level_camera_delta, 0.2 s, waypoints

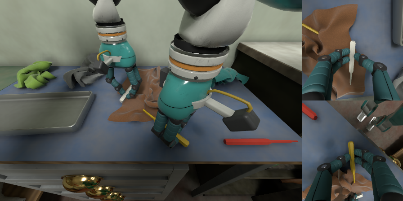R 50 209 124, 0 100 1, -73 0 -68, 7, tips 0 -13 145, 12 10 146, -12 11 146. L -80 210 266, 1 100 1, -96 0 28, 8, tips 0 12 145, 12 -14 147, -12 -14 147. Base. Head 0 43. Camera 1049, 0 68 73, 100 0 0

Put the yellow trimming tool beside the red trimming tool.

R506499493505500494493t500529484i500478489m500478489 L498502501500501501492t500490495i500510497m500510496 B499500500 E504496
